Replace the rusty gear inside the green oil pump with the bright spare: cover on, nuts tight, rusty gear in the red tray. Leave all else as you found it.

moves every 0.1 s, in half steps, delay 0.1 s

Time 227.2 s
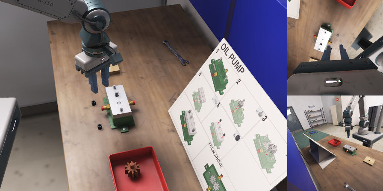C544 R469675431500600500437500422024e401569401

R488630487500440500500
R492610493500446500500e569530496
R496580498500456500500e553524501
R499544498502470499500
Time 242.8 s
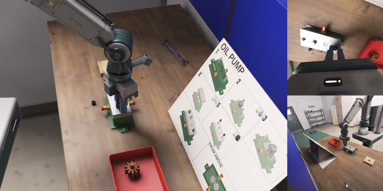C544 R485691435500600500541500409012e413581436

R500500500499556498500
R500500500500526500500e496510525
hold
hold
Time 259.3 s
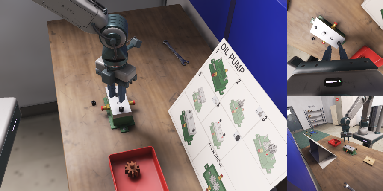C544 R480680439500600500592500462025e405576431

R451492544501380502500
R449504545501382502500
R451516541501382502500
R454526539501380502500
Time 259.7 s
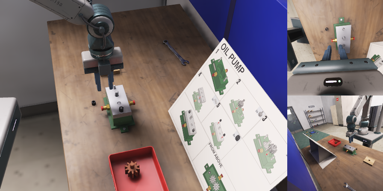C544 R469680448501600500590499544025e400572426

R459538535500380503500
R464548532501382502500
R472554523501382502500
R479554515501380502500
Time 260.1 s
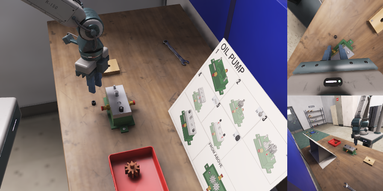C544 R462690454500600500527500596025e402573426

R487548510500380500500
R494540505501380502500
R497530502501390502500
R500520500501408502500
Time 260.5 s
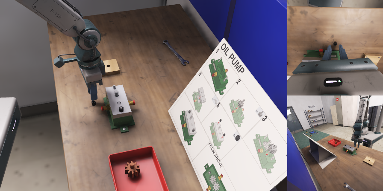C544 R460698456500600500447500585025e408575425

R498510501500438500500
R500504500500472500500
hold
R500500500500500500500
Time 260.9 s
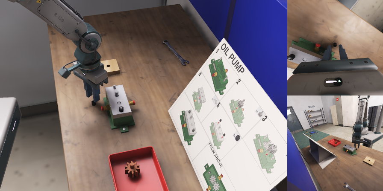C544 R460700456500600500426500567025e410576424

hold
R500506500e499502508
R502520499
R499530498500502500500
R499532498
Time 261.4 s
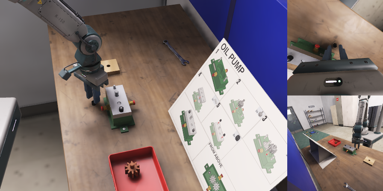C544 R460703456500600500426500567025e412577426

R500524500
R500512500
hold
hold
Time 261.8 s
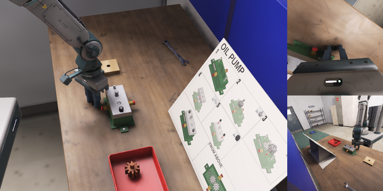C544 R460706456500600500426500567025e414579427

R500500500500500500475
hold
hold
hold
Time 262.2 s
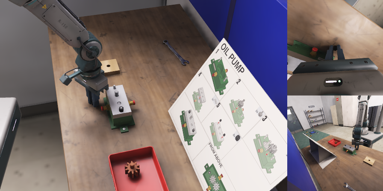C544 R460706456500600500426500567012e414579427

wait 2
R502492499
R502482499500496500500
R500474500500472500500
R500470500500442500500
R503464500501410502500
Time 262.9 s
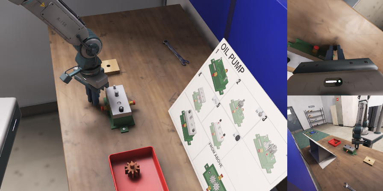C544 R460703456500600500418500557012e412577424

R506458501501390502500
R510450503501380502500
R512448503501378502500
R518448504501378502500
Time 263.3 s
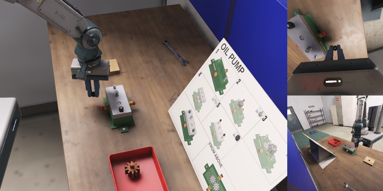C544 R461694456500600500401500484012e410574416

R524452505500378500500
R532456506500376500500
R538462507501376502500
R542472509501378502500e526512485
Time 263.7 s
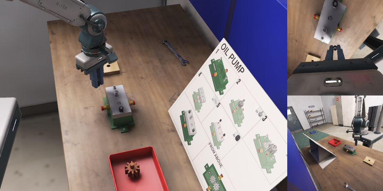C544 R467684457500600500449500414012e412574411

R543480511501378502500
R540490510500376500500
R533498508500382500500
R524504505501402502500e542522469
